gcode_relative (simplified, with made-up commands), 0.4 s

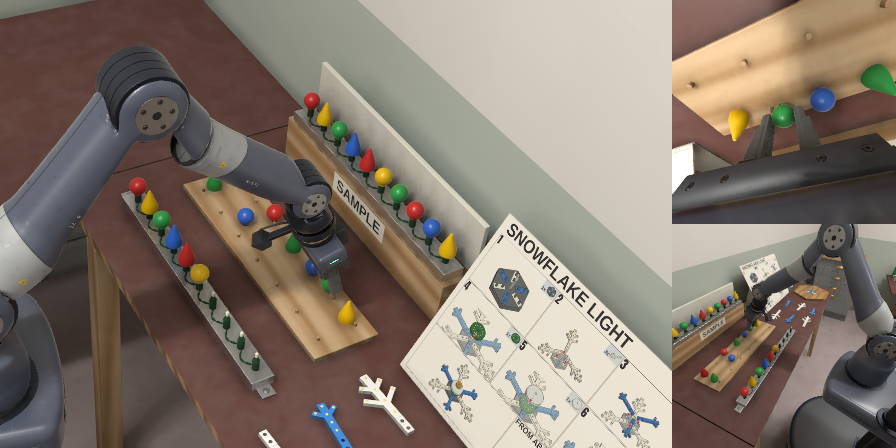R 618 92 845, 31 5 -95, -16 99 0, 28. Camera 72 -1093 2113, 31 68 -66, 94 -32 11

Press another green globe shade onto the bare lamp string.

G91 G1 X-70.7 Y1.8 Z29.4 A-0.1 B0.0 C1.8 S0.1
